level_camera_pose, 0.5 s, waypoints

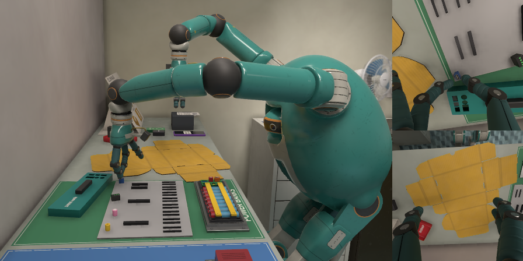R -61 175 1285, 0 100 0, 10 0 -99, 126, tips 0 -75 146, 12 74 147, -12 74 147. L -205 345 982, -1 100 7, -27 6 -96, 58, tips 0 16 145, 12 -104 128, -12 -15 146. Base. Camera 386, 1 22 98, 100 -3 0
R485544571500600500510500401126t500500500i500500500m500500500 L449586496499600507473506404058t500500500i500500500m500500500 B500500500

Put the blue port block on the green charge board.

L449590496498600506473506404059i500498498m500499500
